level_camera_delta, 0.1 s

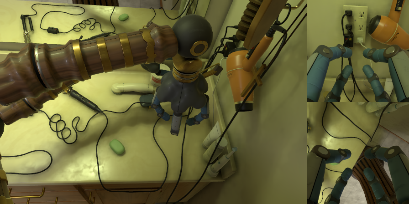R 129 551 321, 10 99 -8, -25 -5 -97, 48, tips 0 -34 179, 34 0 179, 0 34 179, -33 1 179. L 178 508 542, 100 -1 3, 2 -74 -67, 42, tips 0 29 179, 31 0 179, 0 -32 179, -30 0 179. Base. Camera 852, 8 82 56, 100 -10 0

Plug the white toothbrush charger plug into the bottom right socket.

R500500500500500500500t500501500i499500500m500500500r500500500 L458505506500501500499i499500500m500501500r500500500 B500500500
